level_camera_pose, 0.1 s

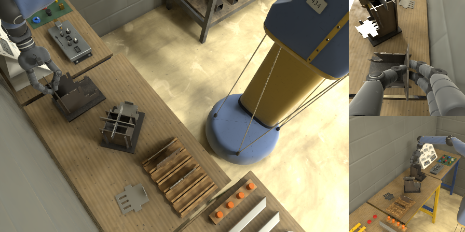R -419 1003 559, 27 86 -42, -78 -6 -62, 0, tips 0 -10 176, 15 11 178, -15 10 177. Base. Camera 1187, 7 91 41, 100 -8 0
R395751390527586458422494438000t500500500i500500500m500500500 B500500500

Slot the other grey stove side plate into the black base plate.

R395756390527586457422494438000t500521489i500482491m500481491
